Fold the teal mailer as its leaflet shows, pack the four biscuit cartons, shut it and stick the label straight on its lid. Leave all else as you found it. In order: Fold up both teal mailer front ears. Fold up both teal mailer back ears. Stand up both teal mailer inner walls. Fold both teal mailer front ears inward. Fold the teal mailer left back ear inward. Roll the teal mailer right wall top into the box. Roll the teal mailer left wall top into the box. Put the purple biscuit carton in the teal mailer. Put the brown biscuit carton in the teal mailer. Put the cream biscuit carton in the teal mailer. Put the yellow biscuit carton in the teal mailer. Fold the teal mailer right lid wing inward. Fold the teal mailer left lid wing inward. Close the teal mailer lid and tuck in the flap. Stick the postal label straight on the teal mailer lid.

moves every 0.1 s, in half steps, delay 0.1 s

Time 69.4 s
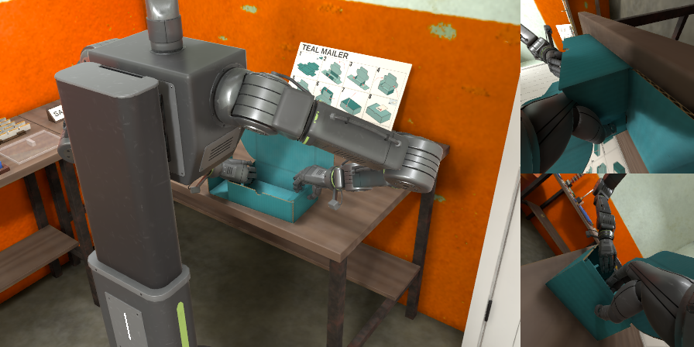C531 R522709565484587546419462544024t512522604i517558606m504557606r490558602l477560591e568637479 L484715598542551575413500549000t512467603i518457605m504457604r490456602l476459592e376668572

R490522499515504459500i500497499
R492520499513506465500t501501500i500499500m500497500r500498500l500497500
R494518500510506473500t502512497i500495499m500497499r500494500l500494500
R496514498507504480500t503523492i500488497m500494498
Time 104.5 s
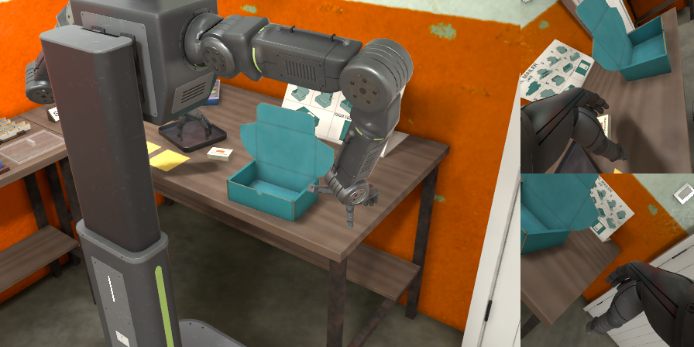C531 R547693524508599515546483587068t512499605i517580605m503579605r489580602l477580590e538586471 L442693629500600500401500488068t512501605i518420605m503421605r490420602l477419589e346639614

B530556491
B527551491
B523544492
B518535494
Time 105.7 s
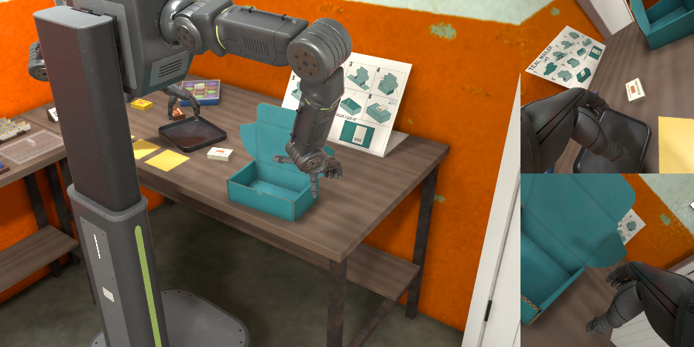C531 R533694552509599515550483585068t512499605i517580605m503579605r489580602l477580590e523586496 L431693660500600500400500491068t512501605i518420605m503421605r490420602l477419589e336639646

hold
hold
hold
L518500507500490498500
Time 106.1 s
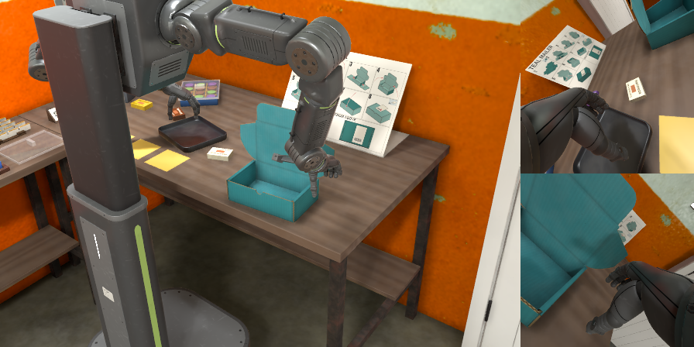C531 R532694552509599515550483585068t512499605i517580605m503579605r489580602l477580590e523586496 L431693661500600500400500491068t512501605i518420605m503421605r490420602l477419589e336639646

L537500519500480496500
L562500530500466494500
L580498538503456492500
L589498540503452492500
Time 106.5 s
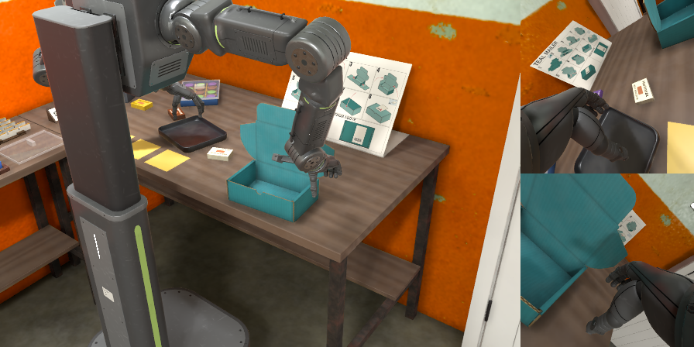C531 R532693552509599515550483585068t512499605i517580605m503579605r489580602l477580590e523586496 L438693664502600500402502480068t512501605i518420605m503421605r490420602l477419589e344647642

L593498543505450492500
L595498543505448492500
L595498545507448492500
L595498545507448492500
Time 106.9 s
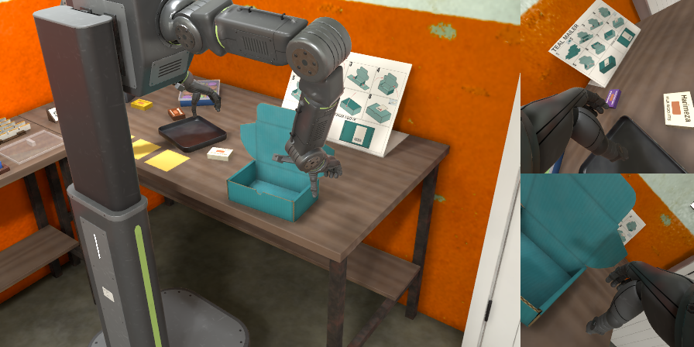C531 R532694552509599515550483585068t512499605i517580605m503579605r489580602l477580590e523586496 L453693671506600503412506453068t512501605i518420605m503421605r490420602l477419589e362658635

L595498545507448492500
L595500543507448492500e624522479
L595500543507448492500e616508502
L595502543506448494500e612494526
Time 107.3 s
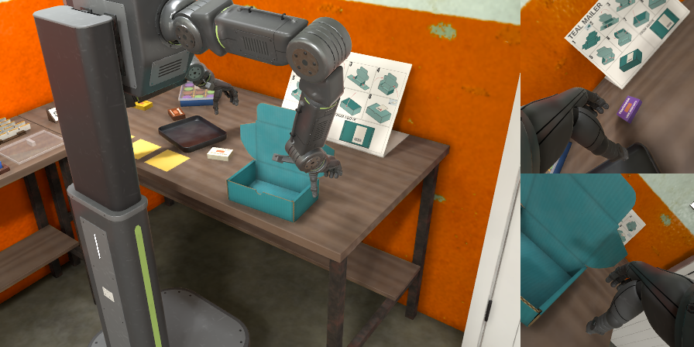C531 R533694552509599515550483585068t512499605i517580605m503579605r489580602l477580590e523586496 L469694678508599507429511430068t512501605i518420605m503421605r490420602l477419589e382663631

L591510543504450496500e612484536
L578532538498458504500e608478532
L560556532489466507500
L537568519483480511500
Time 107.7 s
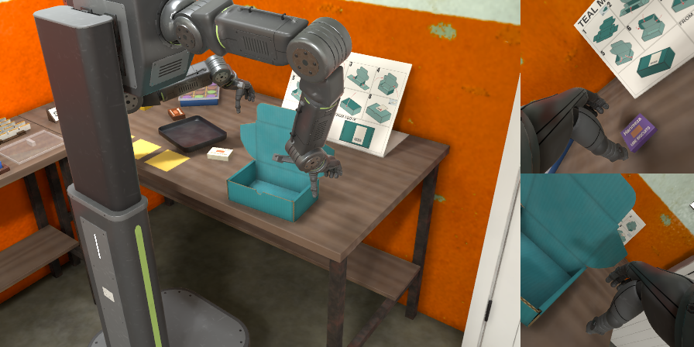C531 R533694552509599515550483585068t512499605i517580605m503579605r489580602l477580590e523586496 L484697685506599510450511414068t512501605i518420605m503421605r490420602l477419589e400660636

L517564511481490509500e547482521
L502542504485496507500e521488520
hold
L496506500
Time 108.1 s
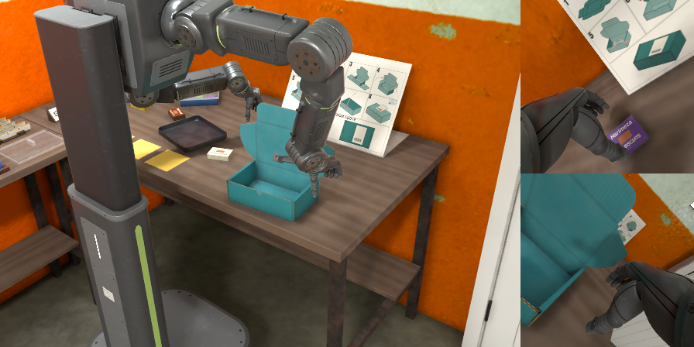C531 R533694552509599515550483585068t512499605i517580605m503579605r489580602l477580590e523586496 L487706687500600501456501410068t512501605i518420605m503421605r490420602l477419589e406658638

hold
hold
hold
L494518500e497498510
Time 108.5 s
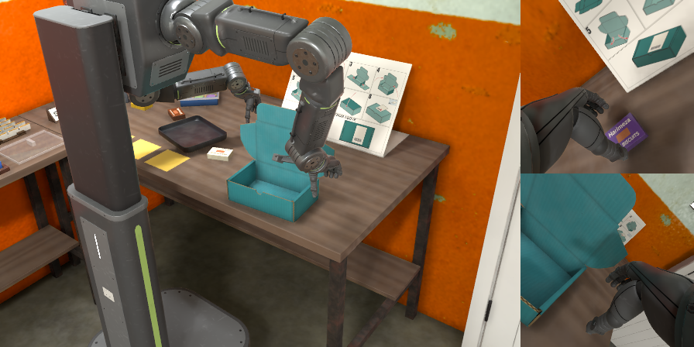C531 R533694552509599515550483585068t512499605i517580605m503579605r489580602l477580590e523586496 L487707686500600500456500410068t512501605i518420605m503421605r490420602l477419589e406658639

L490538499500498500500t500499500i500501500m500501500r500501500l500501501e495496516
L488552501t500496500i500503500m500502500e497496514
L490552501t500499500r500503500
L494546500t500498500l499501501
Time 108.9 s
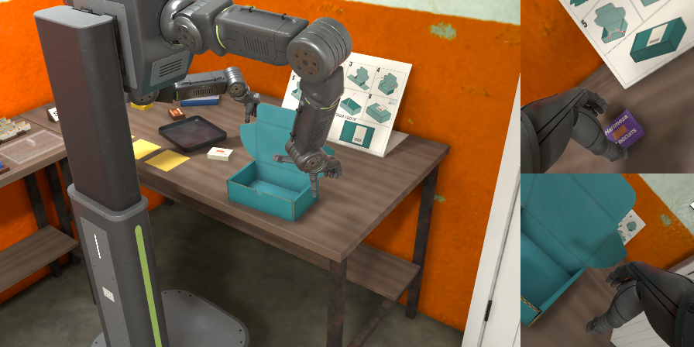C531 R532694552509599515550483585068t512499605i517580605m503579605r489580602l477580590e523586496 L486713686500600500457500410064t513499605i518422605m503422605r490421602l477421590e405657640

L498538498t500494500i500504500m500503500
L498526498t500499500i500501500m500501500
Lt500501500i500499500
Ll500499500
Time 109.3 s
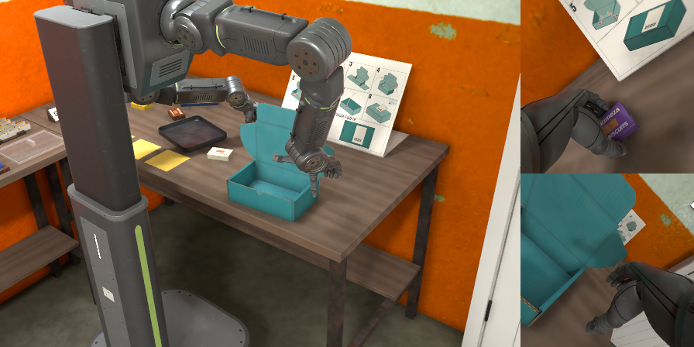C531 R533694552509599515550483585068t512499605i517580605m503579605r489580602l477580590e523586496 L486719686500600500457500410059t513496605i518425605m503424605r490423602l477423591e406657640

Lt500498500i500504500m500503500r500503500l500503501
Li500505500m500505500r500506500l500505501
Lt500497500i500505500m500505500
Lt500497500i500505500m500505500r500505500l500505500
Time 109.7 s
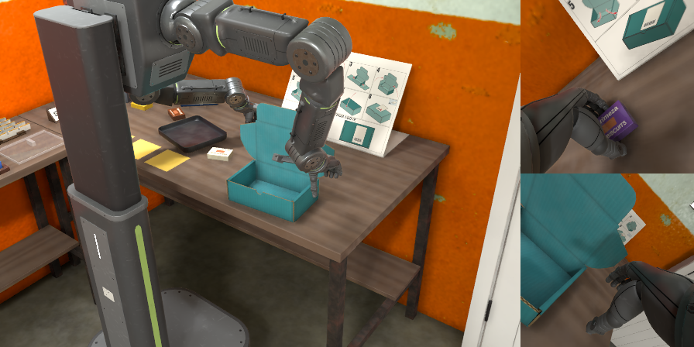C531 R533694552509599515550483585068t512499605i517580605m503579605r489580602l477580590e523586496 L486719686500600500457500410055t513495605i518428605m503427605r490427602l477427592e406657640

Lt500497500i500505500m500505500r500505500l500504500
Lt500497500i500505500m500505500r500505500l500504500
Lt500496500i500505500m500505500r500505500l500504500
Li500505500m500505500r500505500l500504500
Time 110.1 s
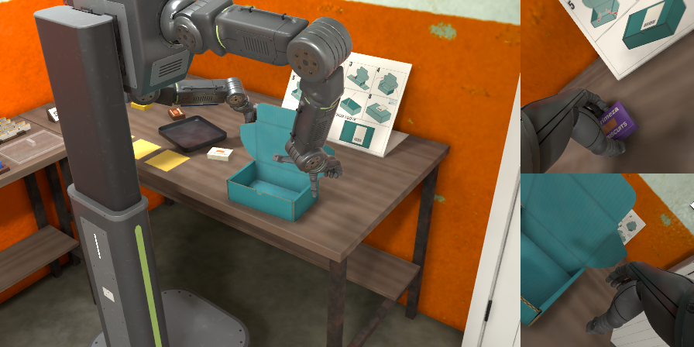C531 R533694552509599515550483585068t512499605i517580605m503579605r489580602l477580590e523586496 L486719686500600500457500410047t513492605i517433605m503433605r490433602l477432592e406657640

Lt500501500i501500500m500505500r500505500l500504500
Lt500496500i500501500m500499500r500502500l500504500
Lt500490499i500503499m500499499
Lt500485498i499506499m500500499
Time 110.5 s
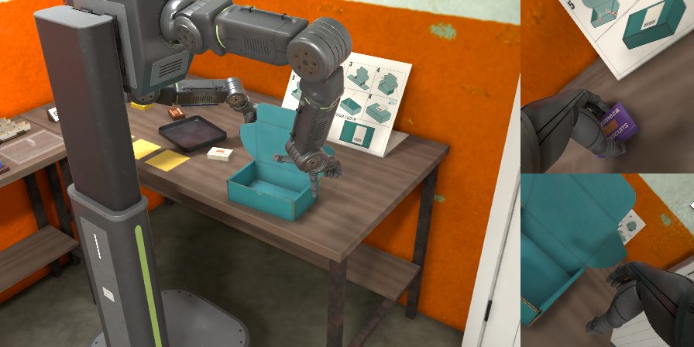C531 R533694552509599515550483585068t512499605i517580605m503579605r489580602l477580590e523586496 L486719686500600500457500410045t513493605i518435605m503435605r490436602l477437592e406657640

Lt500488499m500502500
Lt500488499i500508499m500505500l500502500
Li500509499
Lt499488499i500508499
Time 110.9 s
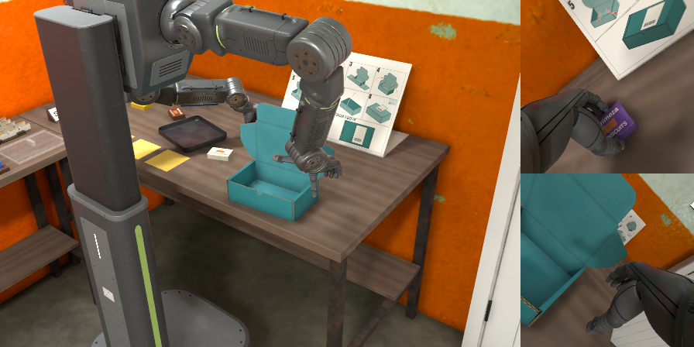C531 R533694552509599515550483585068t512499605i517580605m503579605r489580602l477580590e523586496 L486719686500600500457500410042t513490605i518436605m503435605r490435602l477439592e406657640

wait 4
L498498502
hold
hold
L496476500
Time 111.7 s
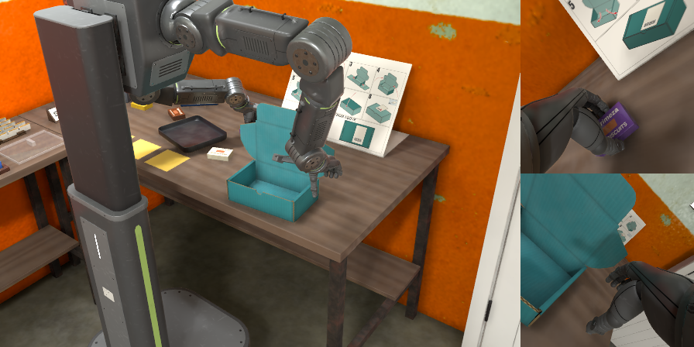C531 R533694552509599515550483585068t512499605i517580605m503579605r489580602l477580590e523586496 L486719687500600500457500410042t513490605i518436605m503436605r490436602l477439592e406657640

L496452500502500498500
L496418498508500495500
L496398494517500491500
L487388481523508490500
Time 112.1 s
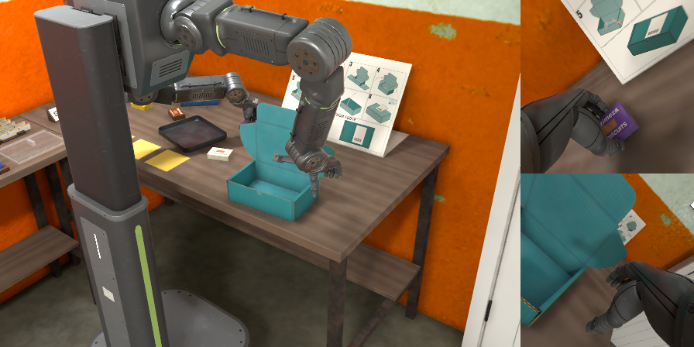C531 R533694552509599515550483585068t512499605i517580605m503579605r489580602l477580590e523586496 L486711687501600502457503410042t513490605i518436605m503436605r490436602l477439592e403658640

L479392462523516488500e436514495
L464418437519528489500
L454448417513538493500
L449476402506546496500
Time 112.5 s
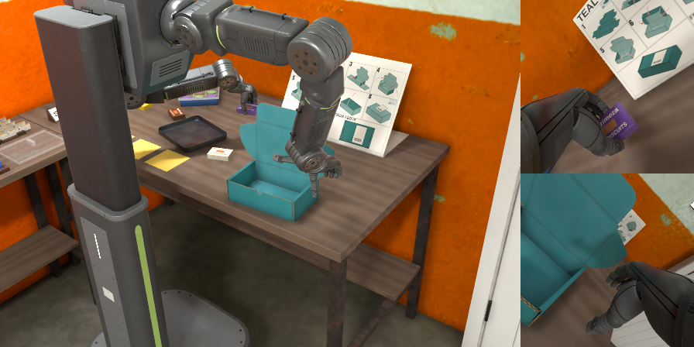C531 R533694552509599515550483585068t512499605i517580605m503579605r489580602l477580590e523586496 L483695681508599514449516415042t513490605i518436605m503436605r490436602l477439592e390661638

L445490398502550498500
L445498396500550500500
L445500396500550500500e405488505
L445500396500550500500
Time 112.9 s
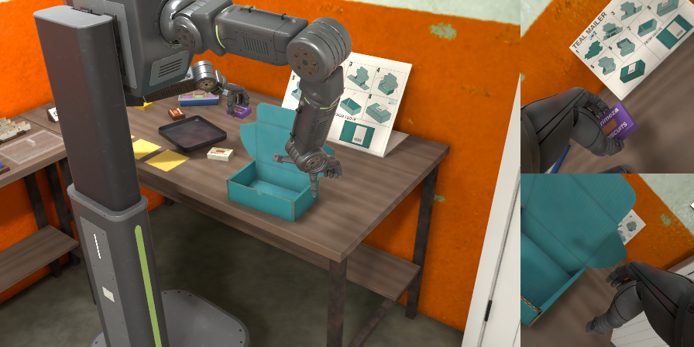C531 R532694552509599515550483585068t512499605i517580605m503579605r489580602l477580590e523586496 L475693664513598513429519432042t513490605i518436605m503436605r490436602l477439592e375661637

L445500396498550498500
L445500396498552498500
L443500398498550498500
L443498398500550500500
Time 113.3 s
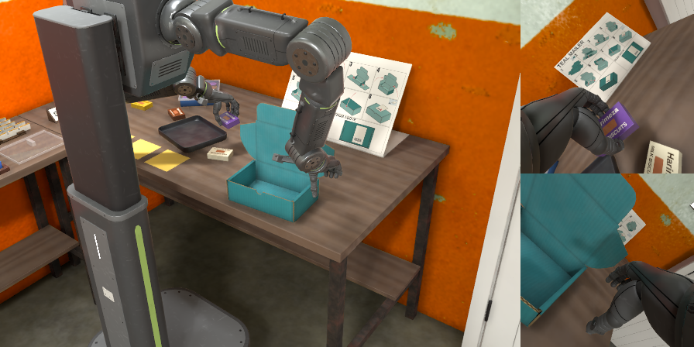C531 R532694552509599515550483585068t512499605i517580605m503579605r489580602l477580590e523586496 L466692648517598509413520455042t513490605i518436605m503436605r490436602l477439592e361657639

L443498398498550500500
L445500398498550500500
L445500396498550498500
L449500396498550498500e466472526
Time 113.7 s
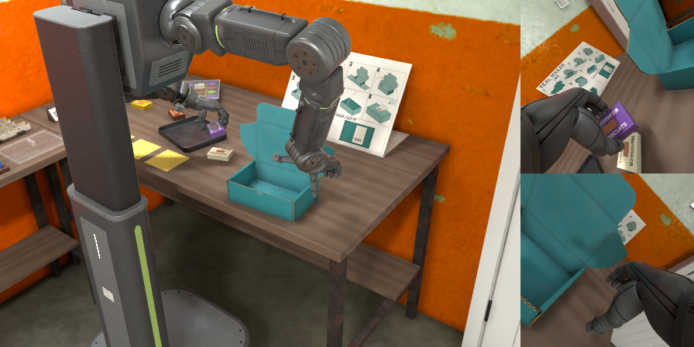C531 R532694552509599515550483585068t512499605i517580605m503579605r489580602l477580590e523586496 L458692631519598504404520480042t513490605i518436605m503436605r490436602l477439592e352652641

L457500397498552500500e482480525
L483502397498550504500e516498523
L515504399499548508500
L557504404501544510500
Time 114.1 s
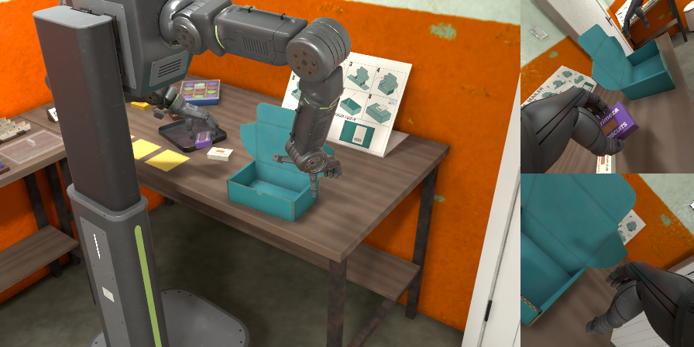C531 R532693552509599515550483585068t512499605i517580605m503579605r489580602l477580590e523586496 L452692614519598499402519507042t513490605i518436605m503436605r490436602l477439592e352651644

L590506412501538512500
L610504420503534514500
L620504424503532514500
L620504426505532514500
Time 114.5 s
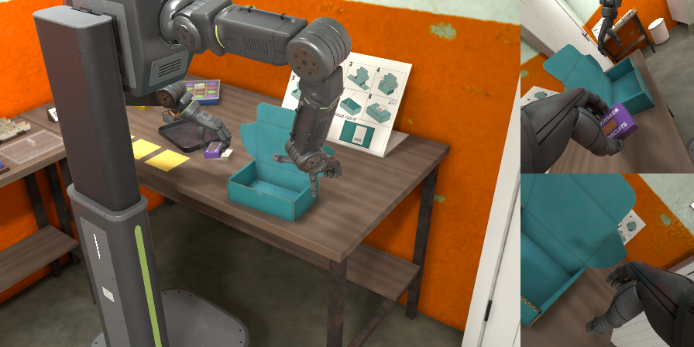C531 R533694552509599515550483585068t512499605i517580605m503579605r489580602l477580590e523586496 L466693600512599497405512528042t513490605i518436605m503436605r490436602l477439592e376659642

L619504428505530514500
L615506430505530514500
L605508435505526512500
L576520451503520508500
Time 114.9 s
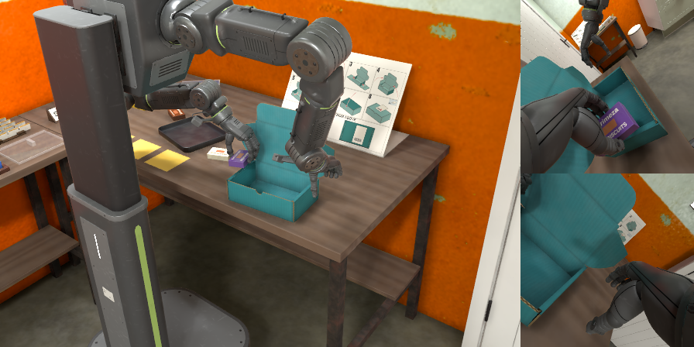C531 R533694552509599515550483585068t512499605i517580605m503579605r489580602l477580590e523586496 L485695588503600499410503544042t513490605i518436605m503436605r490436602l477439592e402660636

L544528471
L517526489
hold
hold
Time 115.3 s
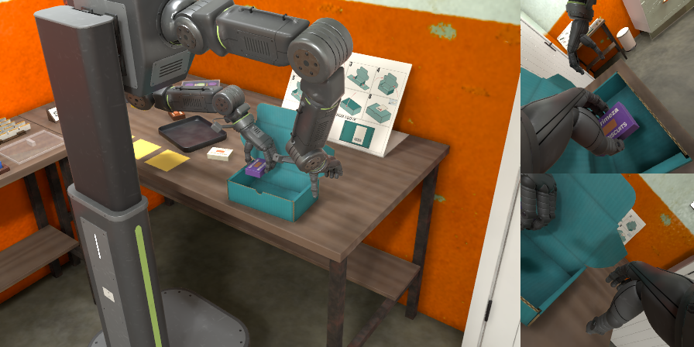C531 R533694552509599515550483585068t512499605i517580605m503579605r489580602l477580590e523586496 L493699583500600500413500550042t513490605i518436605m503436605r490436602l477439592e409658633

hold
hold
hold
hold
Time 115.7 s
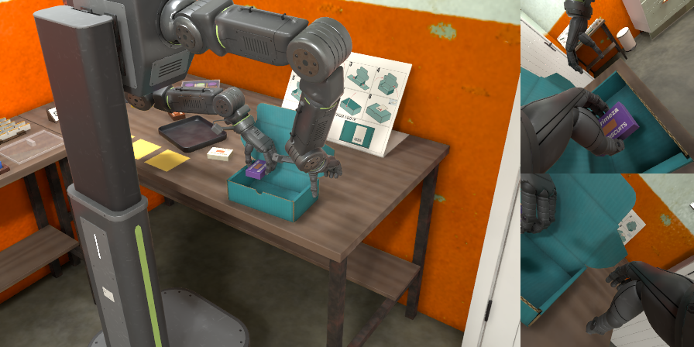C531 R533694552509599515550483585068t512499605i517580605m503579605r489580602l477580590e523586496 L493699583500600500413500550042t513490605i518436605m503436605r490436602l477439592e409658633

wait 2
L498502500
L498520500
L498540498
L498564498
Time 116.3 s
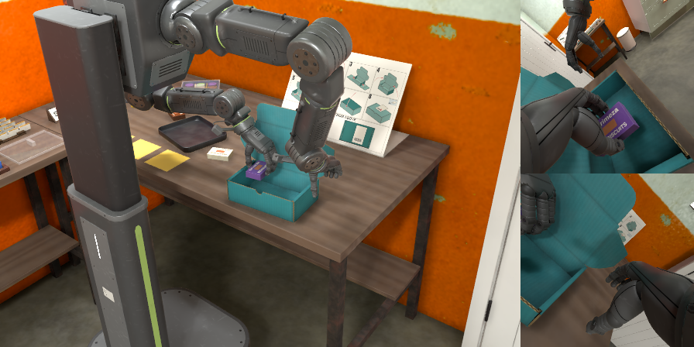C531 R533694552509599515550483585068t512499605i517580605m503579605r489580602l477580590e523586496 L493702583500600500413500550042t513490605i518436605m503436605r490436602l477439592e408659633

L500576498
L500572500
L498558500
L498544500
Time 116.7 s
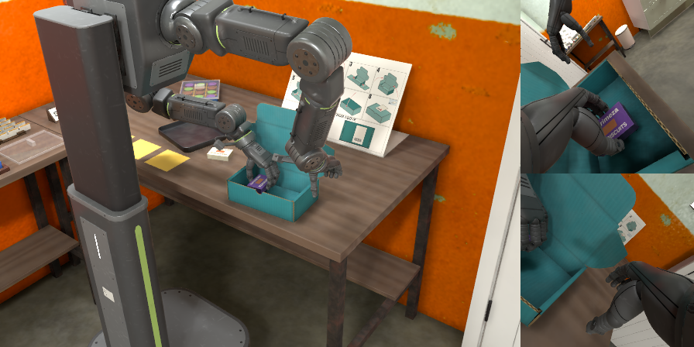C531 R533694552509599515550483585068t512499605i517580605m503579605r489580602l477580590e523586496 L493713583500600500413500550042t513490605i518436605m503436605r490436602l477439592e408659630

L496534500t500491499i500505500m500503499
L496522500t500497500i500502500m500501500r500501500
Lt500501500i500499500m500499500r500499500l500499500
L498502500t500501500i500499500m500498500r500498500l500498500
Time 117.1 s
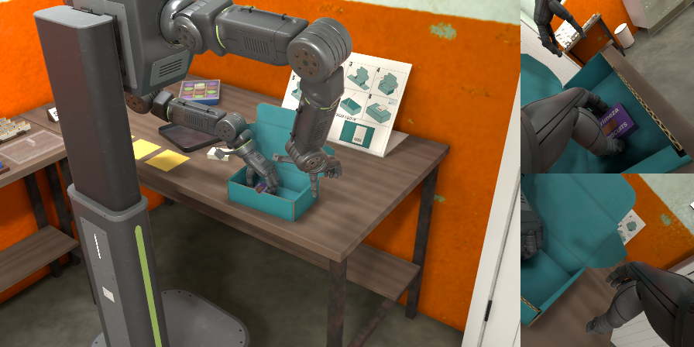C531 R533694552509599515550483585068t512499605i517580605m503579605r489580602l477580590e523586496 L493718583500600500413500550044t513492605i518435605m503435605r489435602l477439592e408660629

Lt500501500i500498500m500498500r500497500l500497500
Lt500502500i500498500m500497500r500497500l500497500
Lt500505500i500493500m500493500r500493500l500493500
Lt500508500i500489500m500489500r500489500l500486499
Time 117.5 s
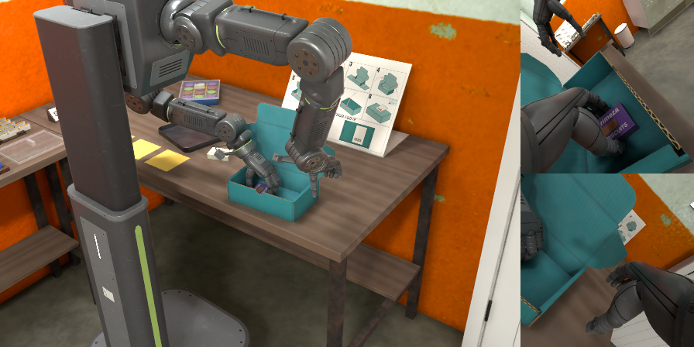C531 R533694552509599515550483585068t512499605i517580605m503579605r489580602l477580590e523586496 L493718583500600500413500550051t513495605i518431605m503431605r489431602l477435592e408659629

Lt500505500
hold
Ll500497499
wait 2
L498476500
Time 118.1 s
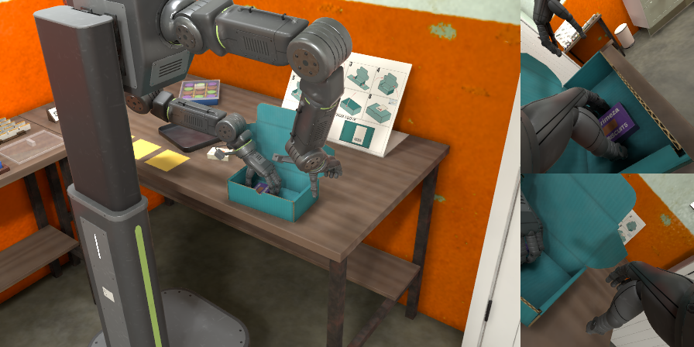C531 R533694552509599515550483585068t512499605i517580605m503579605r489580602l477580590e523586496 L493718583500600500413500550065t512500605i518422605m503422605r489422602l477421590e409659629

L498452500t500499500
L498418500
L496400502500498500500e502494524
L483392509500496498500
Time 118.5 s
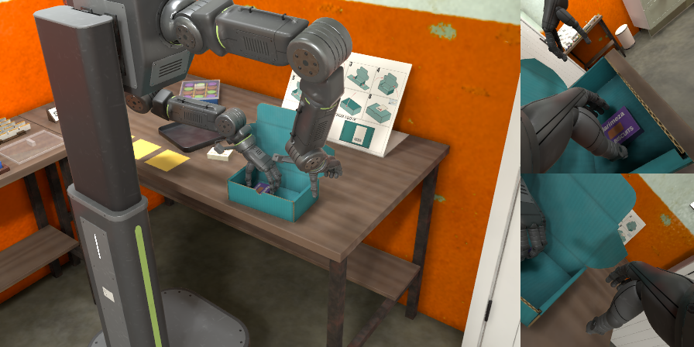C531 R533694552509599515550483585068t512499605i517580605m503579605r489580602l477580590e523586496 L493710583500600500413500550064t513499605i518422605m503422605r489422602l477421590e408659631

L467400520498490496500t500501500
L433428537496482494500
L404458555495474490500i500499500m500499500r500499500l500499500
L383480566495468488500
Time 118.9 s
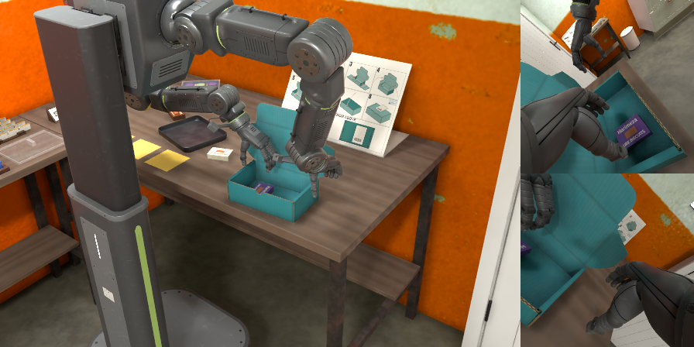C531 R533694552509599515550483585068t512499605i517580605m503579605r489580602l477580590e523586496 L488695587503600499410503544065t512500605i518422605m503422605r489422602l477421590e399660637

L374490573495464486500t500501500i500499500r500499500
L371494573495464486500
L371496573497464486500i500499500m500499500r500499500l500498499
L374496575497464486500
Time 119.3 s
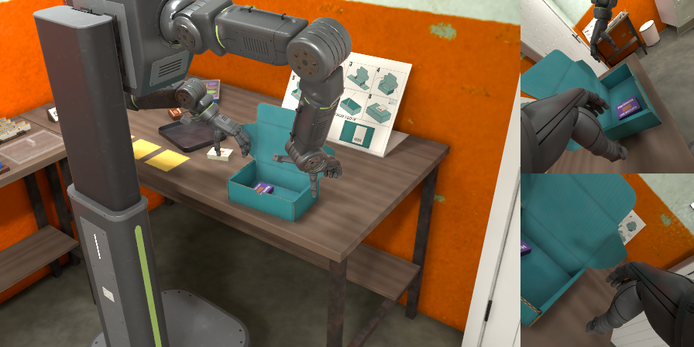C531 R532694552509599515550483585068t512499605i517580605m503579605r489580602l477580590e523586496 L468693599511599497404512526067t512501605i518421605m503421605r489421602l477421590e371659641

L380496582499466486500
L393496597499470490500
L410498610501474492500l499498499
L429500623500478496500e420418556
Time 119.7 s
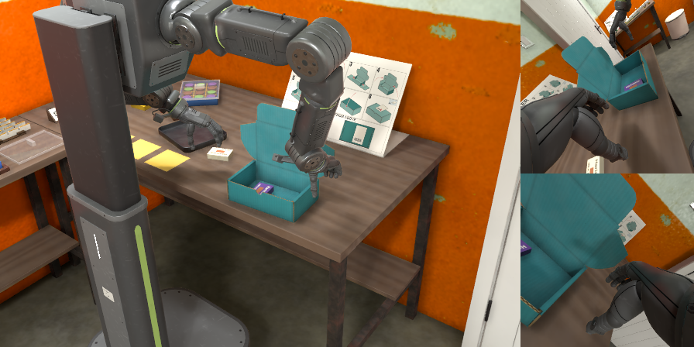C531 R532693552509598515550483585068t512499605i517580605m503579605r489580602l477580590e523586496 L450692613519598498402519507068t512501605i518421605m503421605r489420602l478421590e347648644

L444502632502480498500e443420562
L454502637502482500500
L460502638502482502500
L460500638500484502500
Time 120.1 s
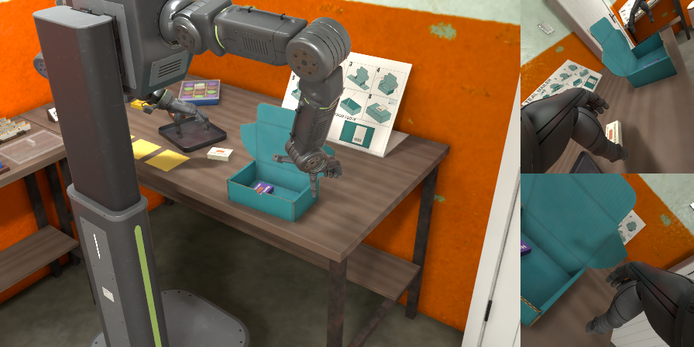C531 R532694552509599515550483585068t512499605i517580605m503579605r489580602l477580590e523586496 L441692634520598501402520496068t512501605i518421605m503421605r489420602l477422591e339635655

L460500638500484502500
L460500638500484502500
L460500638500482500500
L460500638500482500500
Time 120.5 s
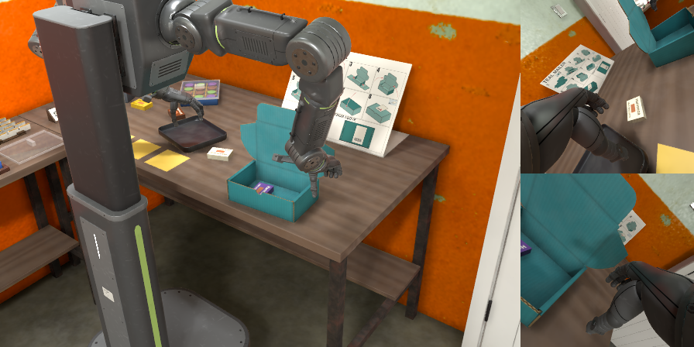C531 R532693552509599515550483585068t512499605i517580605m503579605r489580602l477580590e523586496 L435693656519598502403519487068t512501605i518421605m503421605r489420602l477422591e335623662

L460500638502484500500
L460500638502484502500
L460500638502484502500
L460500638500484502500
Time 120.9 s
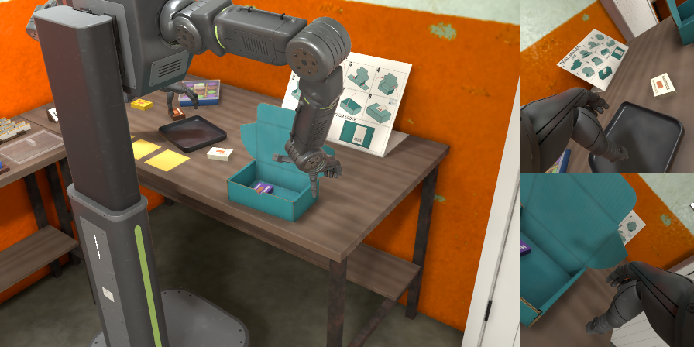C531 R532693553509599515550483585068t512499605i517580605m503579605r489580602l477580590e523586496 L429693679518598504404519478068t512501605i518421605m503421605r489420602l477422591e335614667

L460500634500484502500
L466498614500486500500
L473498592502488500500
L479498575502490500500
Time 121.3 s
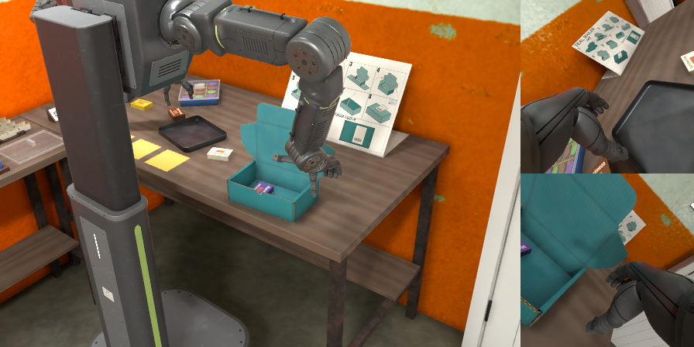C531 R532693553509599515550483585068t512499605i517580605m503579605r489580602l477580590e523586496 L423693700517598505406518471068t512501605i518421605m503421605r489420602l477422591e339608673

L481498567500490500500e534464536
L479502571500490502500e553450548
L476504579500490504500e563446551
L472506588500490506500e567454547
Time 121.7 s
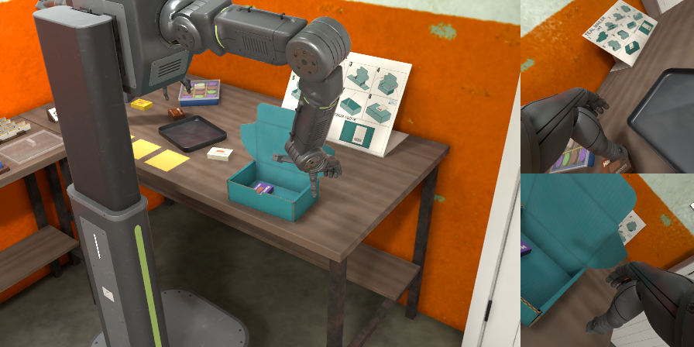C531 R532693553509599515550483585068t512499605i517580605m503579605r489580602l477580590e523586496 L420694711517598505408518465068t512501605i518421605m503421605r489420602l477422591e346601680

L472524582497490512500e573472541
L479550567493492520500e586500538
L487566543490496525500e590514532
L494566522490498525500
